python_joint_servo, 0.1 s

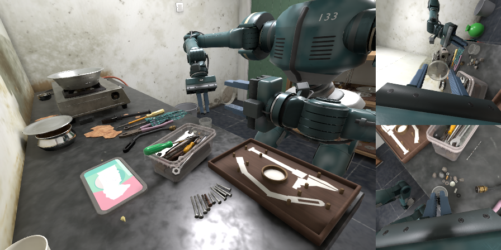R joints 91 78 -101 134 -95 50 -2, 373 -192 66, 28 47 -84, 85 -52 -1, 10. L joints 51 41 -58 101 143 -43 13, 445 -6 176, -4 -100 0, 0 0 -100, 52. Torso joints 228. Base. Camera 803 306 330, -52 -74 -44, -79 61 -9
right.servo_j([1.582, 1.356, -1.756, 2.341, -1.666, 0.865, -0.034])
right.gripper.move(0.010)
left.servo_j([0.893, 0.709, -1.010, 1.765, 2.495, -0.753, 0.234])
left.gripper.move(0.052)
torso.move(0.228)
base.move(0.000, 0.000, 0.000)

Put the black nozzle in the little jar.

right.servo_j([1.533, 1.355, -1.774, 2.329, -1.715, 0.760, -0.032])
right.gripper.move(0.000)
left.gripper.move(0.046)
